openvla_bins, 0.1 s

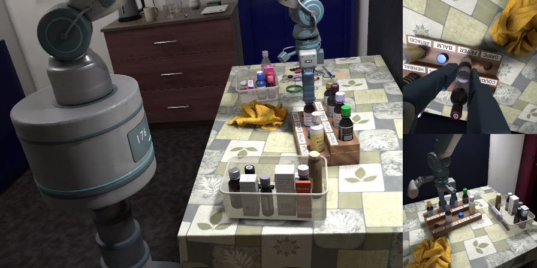R 324 -119 1218, 15 88 45, 18 -47 86, 25. Base. Camera 625, -15 -88 -45

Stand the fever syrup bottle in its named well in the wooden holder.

128 130 129 128 128 128 63 128 128 128
